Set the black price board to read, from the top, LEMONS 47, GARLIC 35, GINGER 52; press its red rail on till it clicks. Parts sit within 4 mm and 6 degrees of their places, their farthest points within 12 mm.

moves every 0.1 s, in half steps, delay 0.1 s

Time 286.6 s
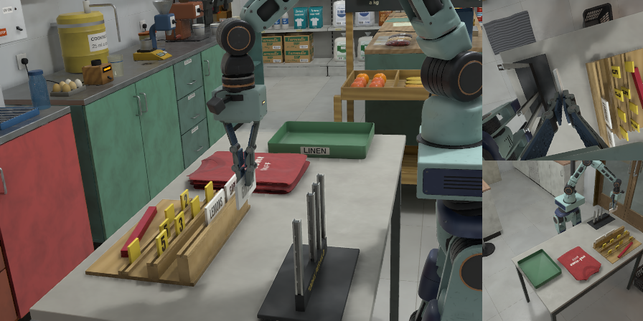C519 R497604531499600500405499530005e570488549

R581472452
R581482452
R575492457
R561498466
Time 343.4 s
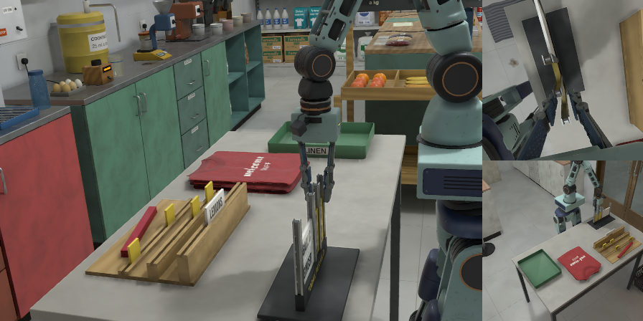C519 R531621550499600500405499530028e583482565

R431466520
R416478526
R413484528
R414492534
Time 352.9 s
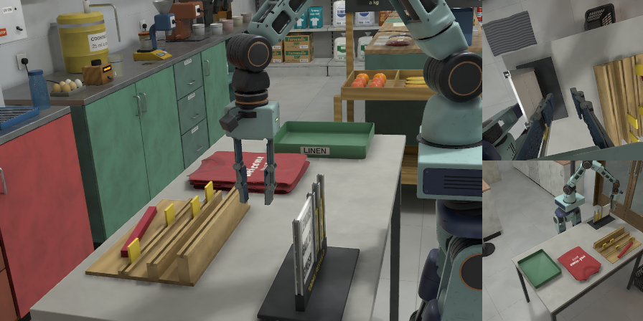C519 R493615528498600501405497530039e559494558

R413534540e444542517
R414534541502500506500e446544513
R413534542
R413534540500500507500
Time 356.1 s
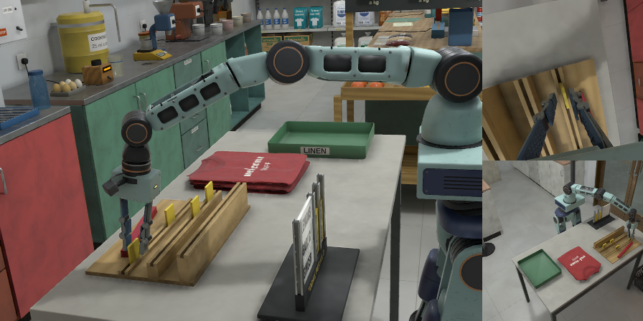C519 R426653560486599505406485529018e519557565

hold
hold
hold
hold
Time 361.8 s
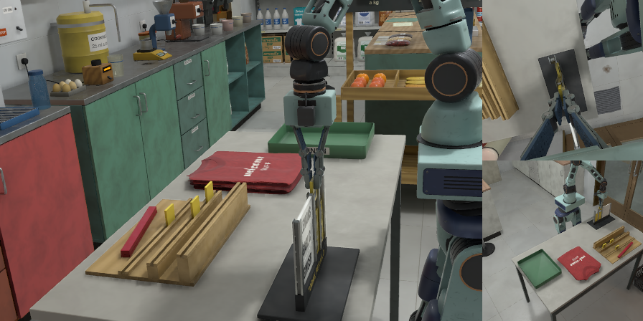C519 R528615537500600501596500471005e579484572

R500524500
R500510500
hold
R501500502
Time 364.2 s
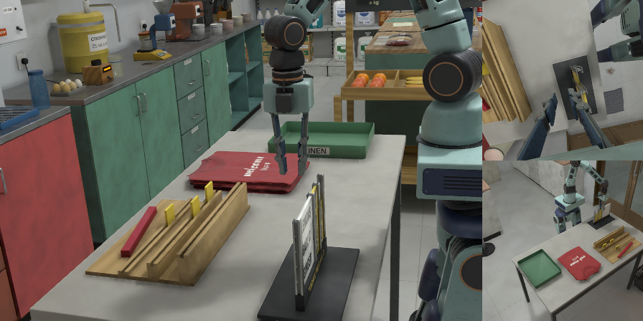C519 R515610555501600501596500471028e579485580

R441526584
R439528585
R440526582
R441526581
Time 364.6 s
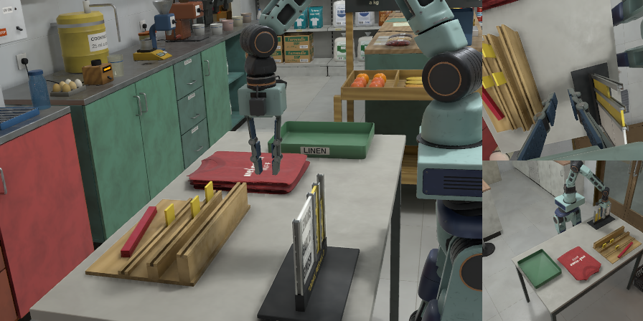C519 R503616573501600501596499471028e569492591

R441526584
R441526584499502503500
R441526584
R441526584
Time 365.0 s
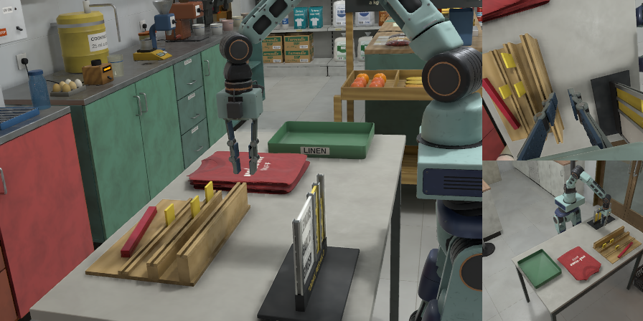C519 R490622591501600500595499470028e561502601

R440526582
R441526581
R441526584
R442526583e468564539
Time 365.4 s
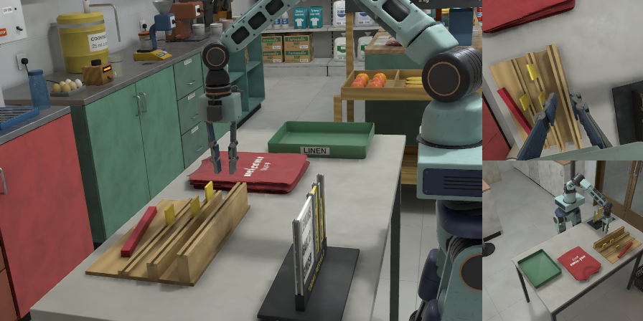C519 R477627610501600500595499470028e553514609

R443530580499500503500e469568536
R452536569e470564523
R463538552e473556514
R474532532e481540508
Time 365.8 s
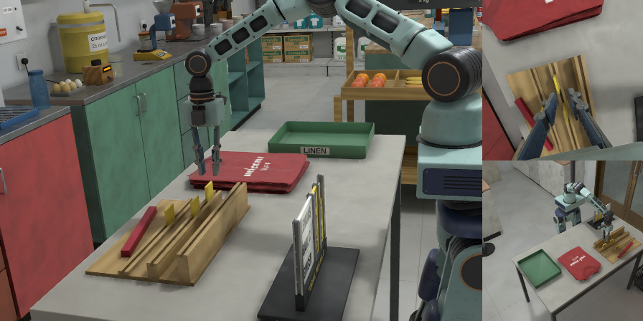C519 R467635625501600499596499470028e546529615

R485522520e489524505
R493512507
hold
hold
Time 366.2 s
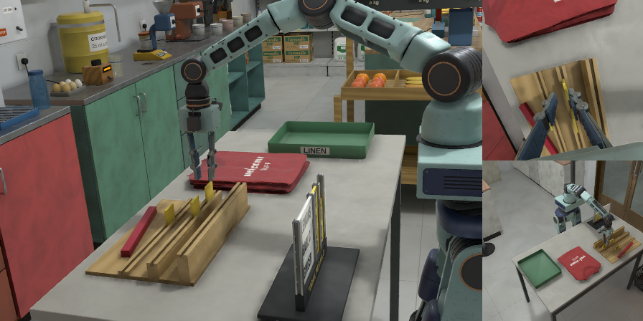C519 R465638627500600500596500470028e544533616

hold
R506510498
R509520496
R509530496
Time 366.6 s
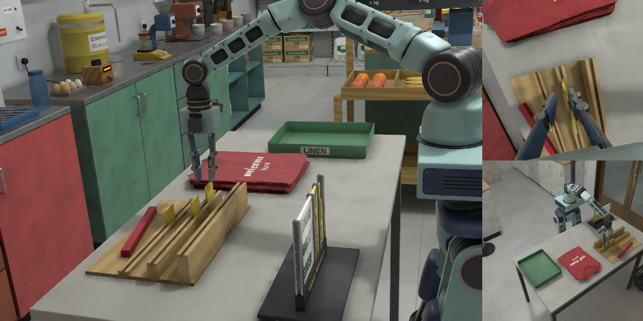C519 R466640627500600500596500470028e545533616

R508536497
R504532499
R500522500
hold
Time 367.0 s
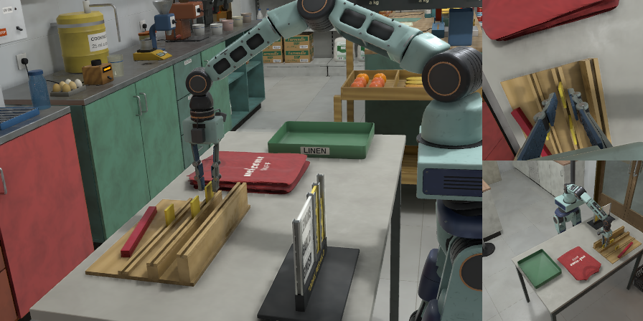C519 R467647627500600500596500470028e544535617

hold
R500500500500500500472
hold
hold
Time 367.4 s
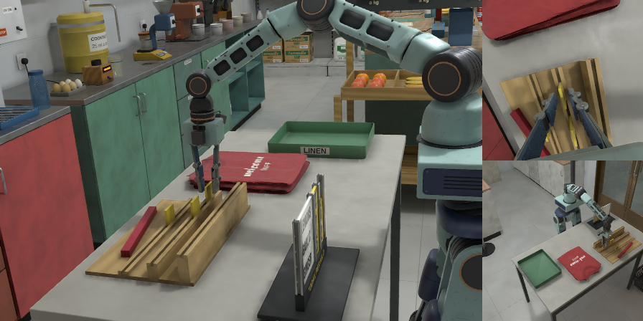C519 R467647627500600500596500470023e544535617

hold
hold
hold
hold
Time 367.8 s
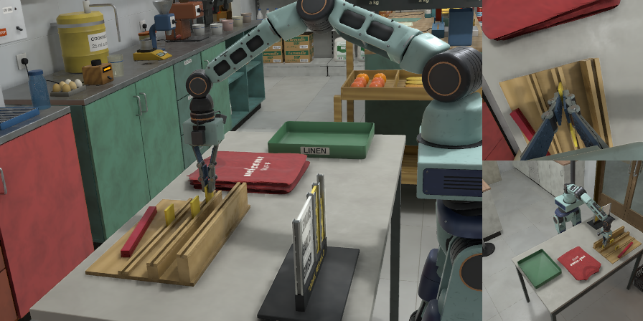C519 R467647627500600500596500470005e544535617

hold
hold
hold
R500484500
R502464499
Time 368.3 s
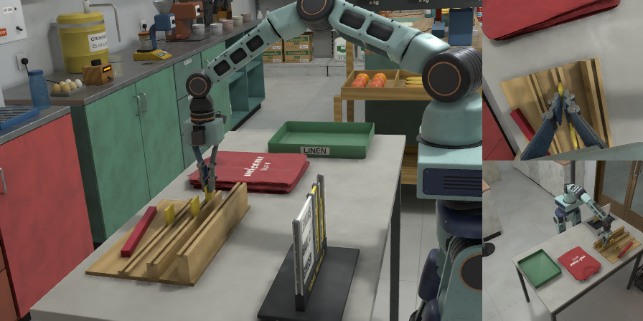C519 R467646627500600500596500470005e544535617

R505444494
R513432484
R530434465500508500500
R548442446499518498500
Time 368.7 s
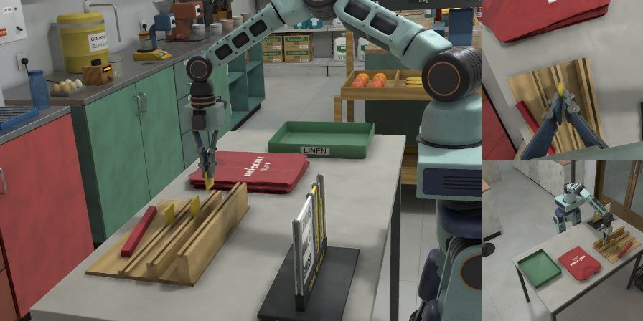C519 R470633623499600500595501468005e549524614

R559450431499528498500
R562456424501534497500
R565460422499538496500
R565460422498538497500e543436456
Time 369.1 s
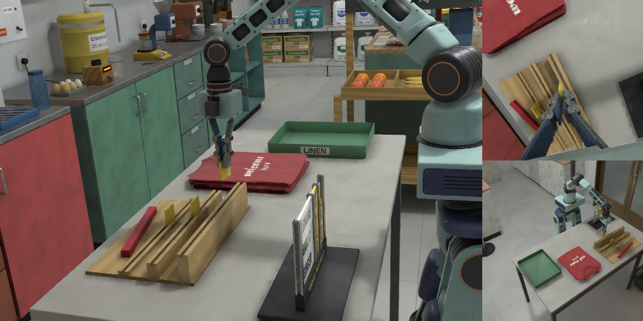C519 R484622607500600501584501446005e558506605

R565460422499538498500e548438453
R567458423499538498500
R564458423498538497500
R564458423498540497500
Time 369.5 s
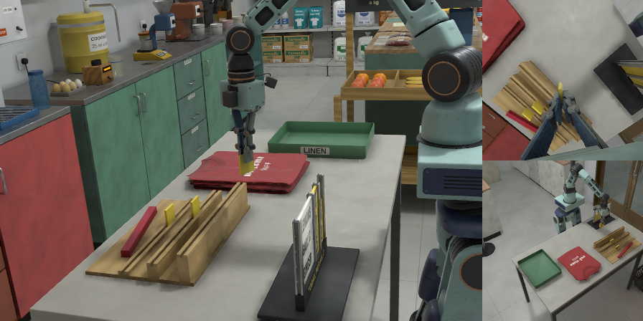C519 R498613590499600501565501424005e570493593

R564460423499540498500
R565460422499540498500
R567464423501538497500
R567468421499538496500
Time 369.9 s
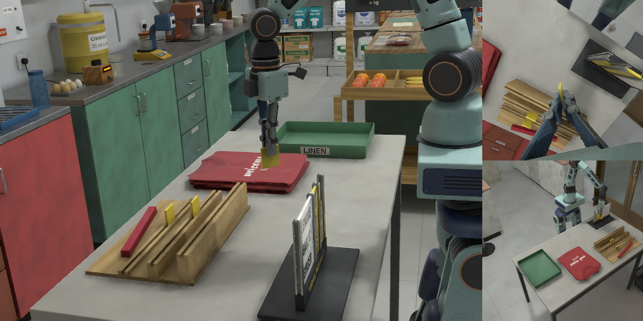C519 R512605573499600501540502408005e583483578

R566478419498538497500
R565488422499538498500
R559496431499540498500
R551500439499538498500
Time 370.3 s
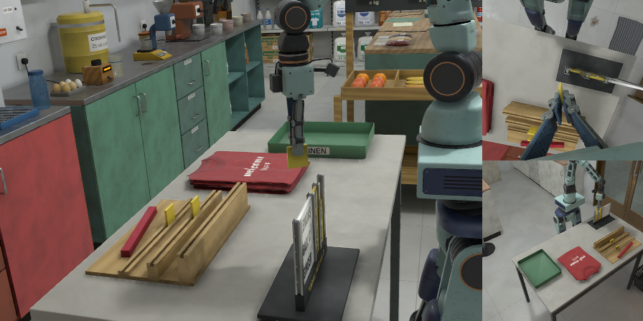C519 R526602557500600502511502401005e595479566

R536502456499530498500
R521502471499524498500
R510500486497532499500
R502500496499546498500
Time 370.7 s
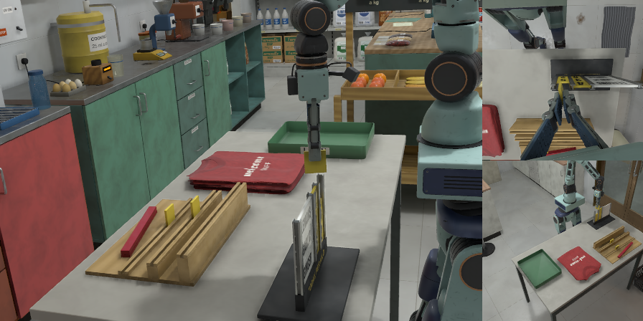C519 R531602550500600501487501401005e600479562

R500500500500566500500
R500500500500584500500
R500500500500592500500
R500500500500596500500
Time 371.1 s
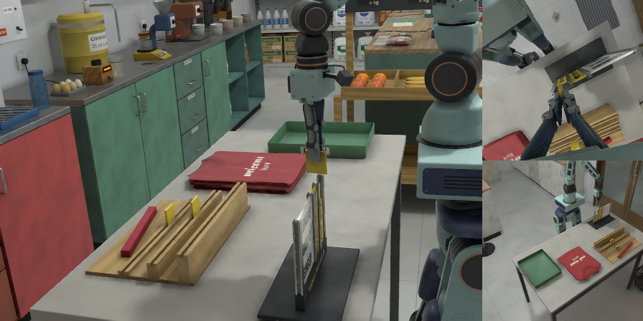C519 R531602550501600501434501425005e599479563

R498500501500596500500
R500500500500596500500
R500500500500598500500
R500500500500594500500
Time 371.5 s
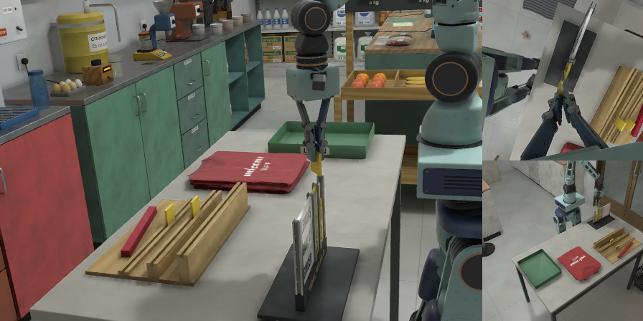C519 R531602550501600500401501488005e600479563

R500500500500574500500
R500500500500554500500
R500500500500530500500
hold
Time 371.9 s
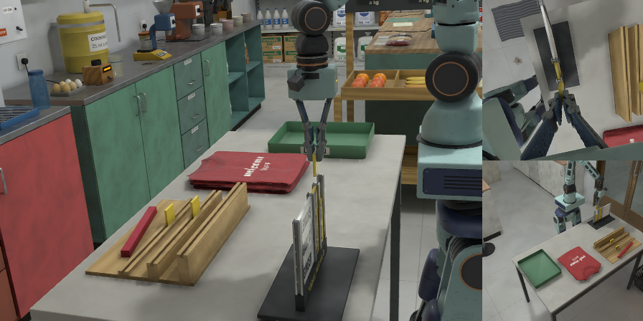C519 R531602550500600500405500530005e600479563

hold
R502508499502500499500
R506516498502502499500
R506522498503504501500
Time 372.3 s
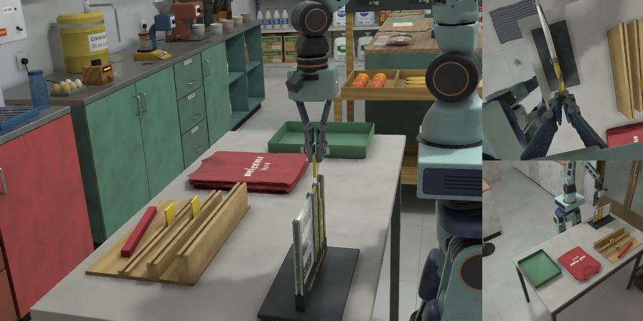C519 R532604550501600501405501531005e598479563

R502522499
R500528500
R500534500
R500544500e457510526
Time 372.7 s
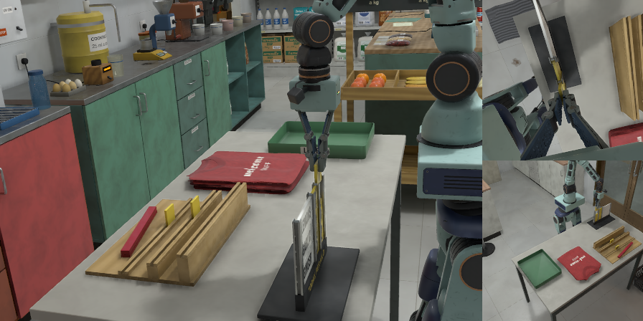C519 R532610550501600502405500532005e593480565

R500546500
R500538500
R499526498
R500512500
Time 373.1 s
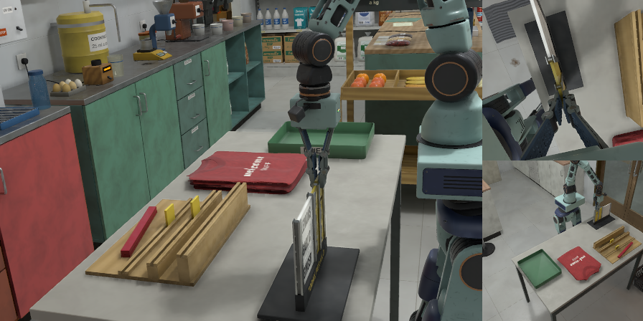C519 R532618550501600502405500532005e585482570

hold
hold
R500500500499502498522
hold
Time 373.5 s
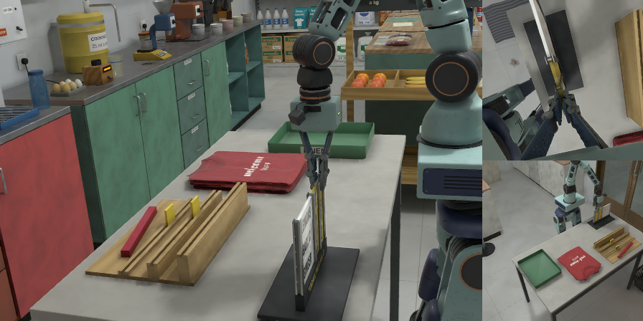C519 R532619550501600502405500532007e584482570

R500500500500500500500
hold
hold
hold
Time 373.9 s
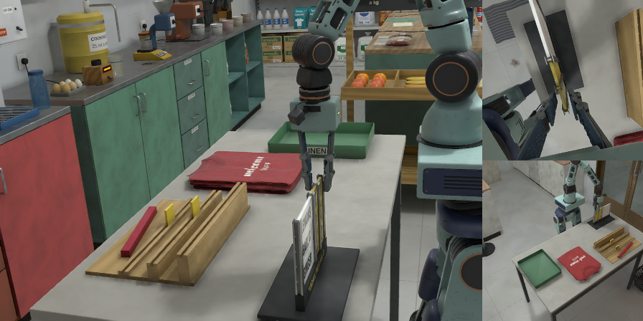C519 R532619550501600502405500532028e584482570

R500484500
R500466500
R494446502
R483440507500500500511
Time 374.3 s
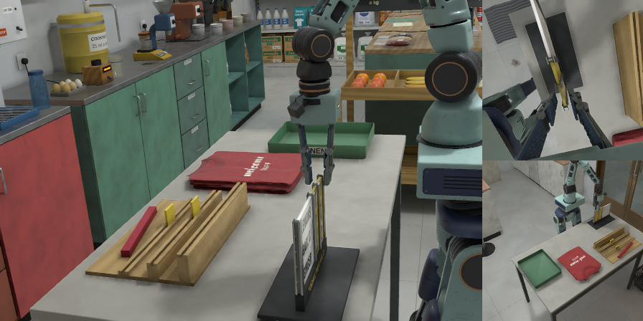C519 R532612550501600502405500533028e591480567

R454466521500498500500
R423502536
R405526542500496500500
R407532544499494503500
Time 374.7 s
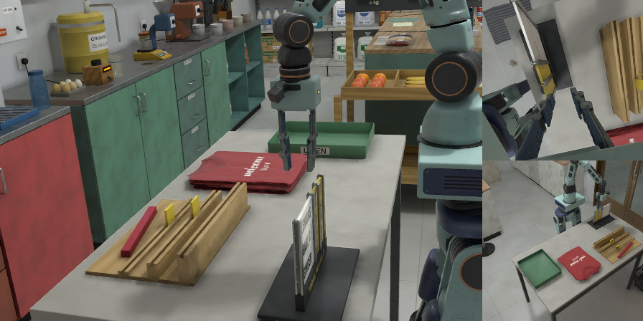C519 R517610556501600502405500531039e581483574

R410532542499494506500
R408532543e428542544
R404534543501496504500e429546541
R405532542502494506500e434548535
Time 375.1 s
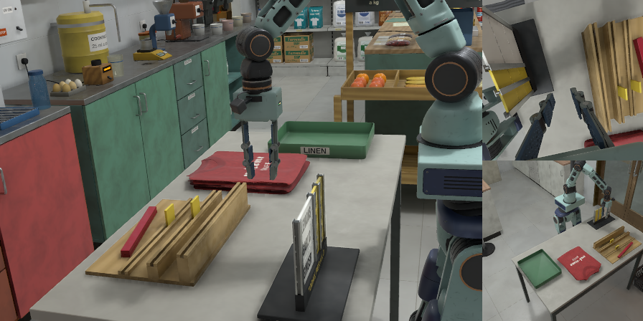C519 R497617566499600501404499527039e564493583

R407532541502494506500
R407532541499494506500
R405534542499494506500
R407534544502494506500
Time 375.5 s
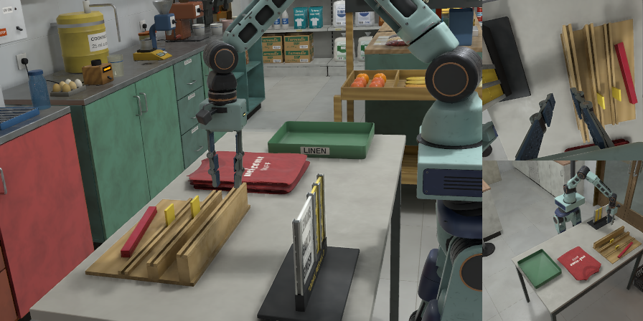C519 R477624575497600501403497523039e550505590

R407532541502494506500
R405532542501494504500e447572521
R407534544499494506500e449578520
R407534544500496507500e450580512
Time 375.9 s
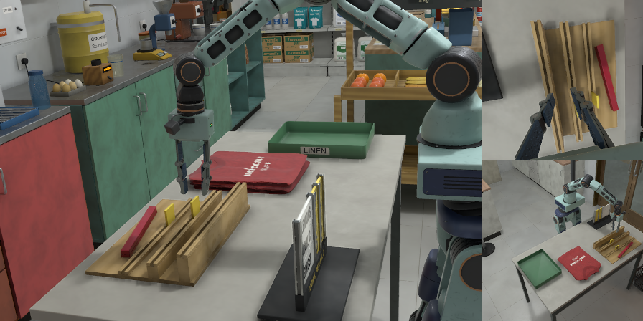C519 R457631585495600501402495518039e538521594

R407534541502494506500e451588502
R409534540502494506500e449598496
R423540536502496506500
R439542527502494506500
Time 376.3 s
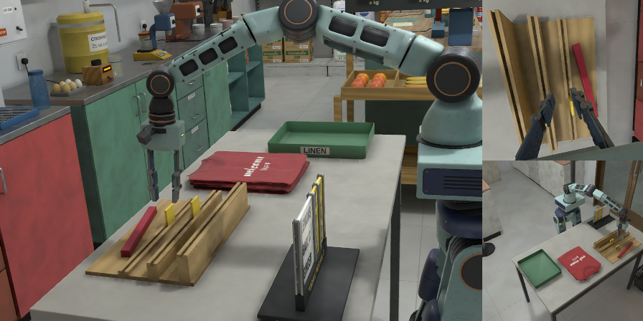C519 R438639594492600501401492515039e527542593

R459534518
R475524510501498504500
R489512505
hold
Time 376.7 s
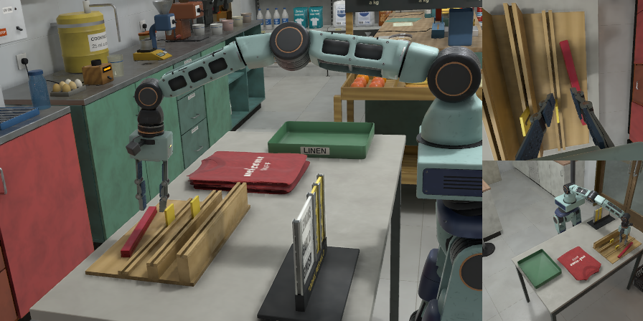C519 R432644596490600501401490512039e524553591

hold
hold
B501500500
B509500500
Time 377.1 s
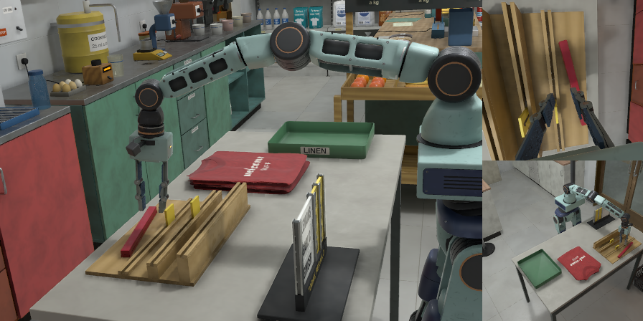C519 R432644596490599501401490512039e524552591

B520499500
B526499499
B521499499
hold
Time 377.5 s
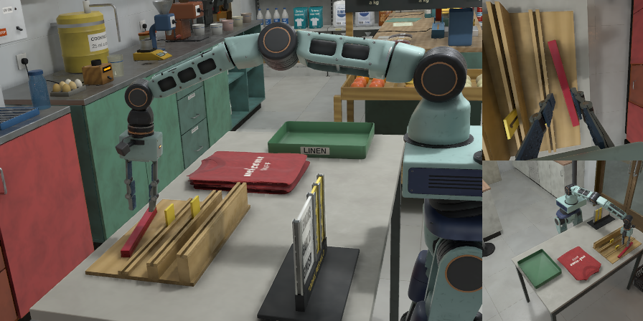C519 R423645600490599501401490512039e516552594

hold
hold
hold
R498502501
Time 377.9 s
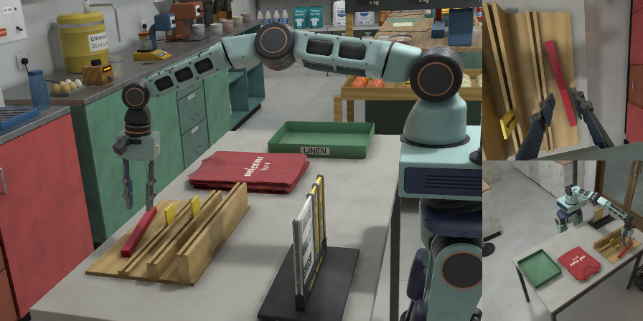C519 R424644600490599501401490512039e515552594

hold
hold
hold
R500512500
R498524501
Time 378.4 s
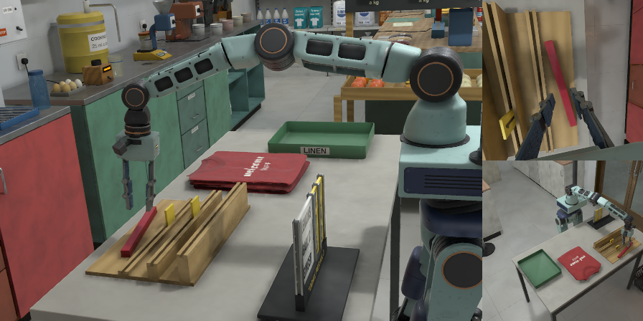C519 R423645600490599501401490512039e515553594

R497540499
R496546498500498500500
R497550499
R497546502
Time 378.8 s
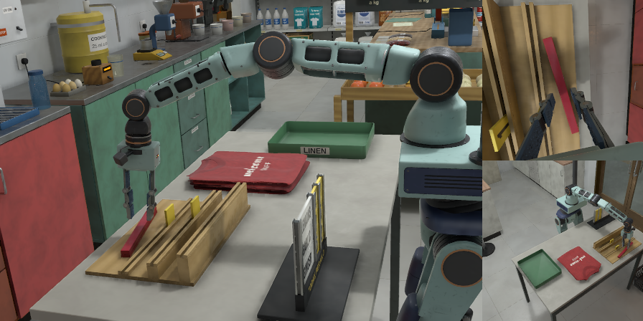C519 R423653599490599501401490511039e514560593

R497536502500500500500
R497524499
R499512498
hold
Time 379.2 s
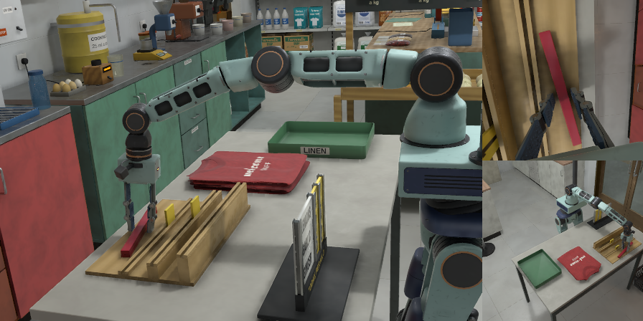C519 R422660599490600501401490511039e513566591

hold
R501500502500500500461
hold
hold
hold
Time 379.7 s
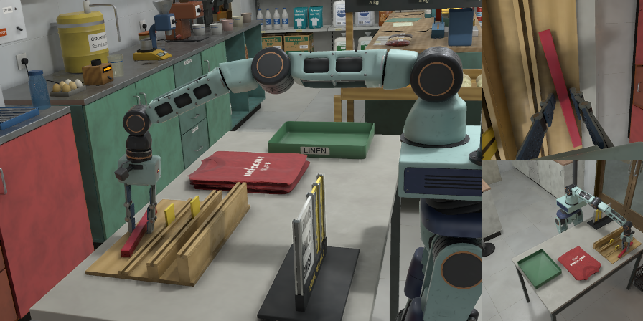C519 R422660600490600501401490511026e513566592

hold
hold
hold
hold
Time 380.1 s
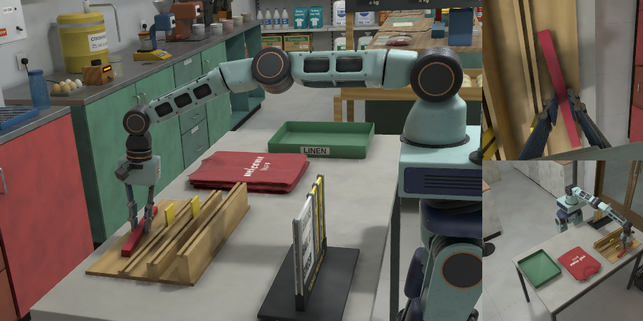C519 R422660600490600501401490511022e513566592

R500486500
R502468499
R508446497
R518436490
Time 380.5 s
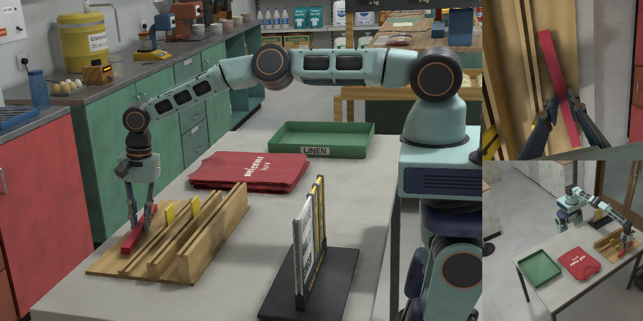C519 R423656599490599501401490511021e514559593

R535434476499500498500
R552440462e531400517
R566448451501502497500e538400513
R575456447499504496500e540404502
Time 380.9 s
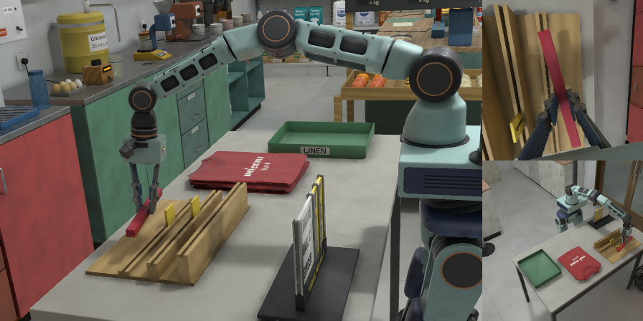C519 R431643594490599501401490512021e521537596

R580460443497504495500e539412493
R578462444497504495500e541422489
R578462444499504496500e542428484
R578462444499506496500e541432479
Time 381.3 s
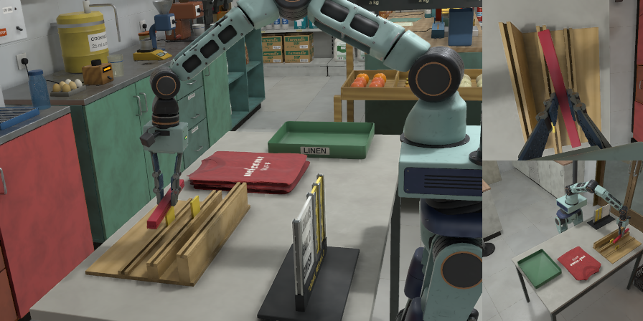C519 R449634582492600501402492515021e530518594

R578460444499506496500e543436478
R578460444499504496500
R578462444499504496500
R578462444499504496500
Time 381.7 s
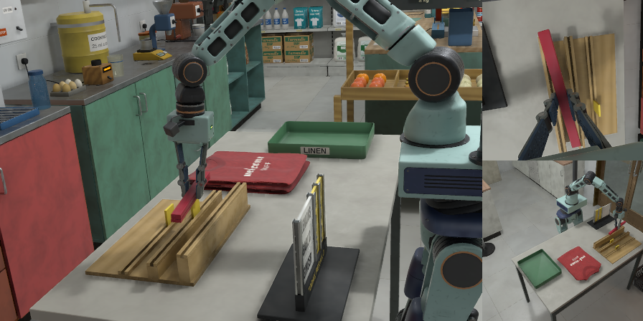C519 R466625570493600501402493519021e541504588

R578460444499504496500
R578460444499504496500
R578462444499504496500e552460477
R578462444499504496500
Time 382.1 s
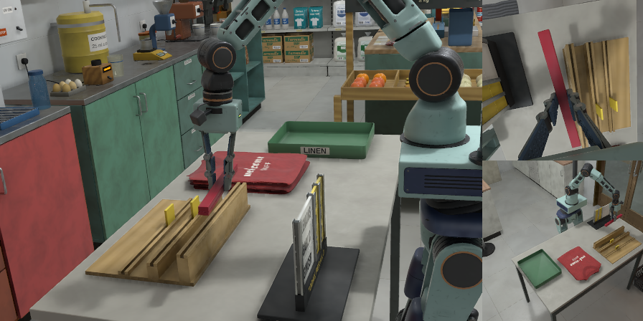C519 R483617558495600501403494523021e553493581

R577462445499504496500
R577464445499504496500
R578472444499504496500
R580480443499504496500
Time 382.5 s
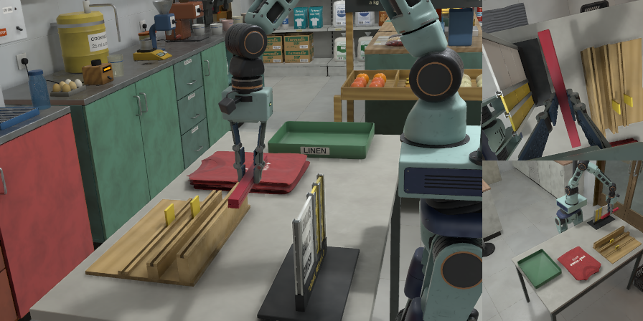C519 R500609546496600501404496526021e567485574

R578490444499506496500
R575496447499506496500
R568500451498504497500
R560502460498504497500
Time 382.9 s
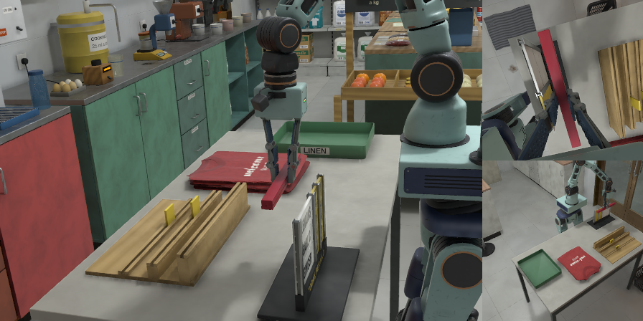C519 R516607534498600501405498530021e577482568

R543502471
R525500483501502497500
R512500492
R503500498
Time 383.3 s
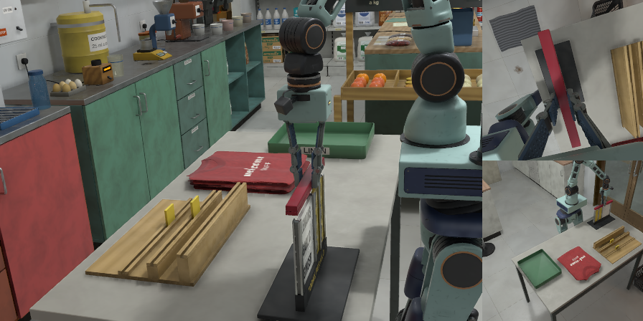C519 R525608528500600501405499532021e580481566

hold
hold
R500508500
R502516499498500501500
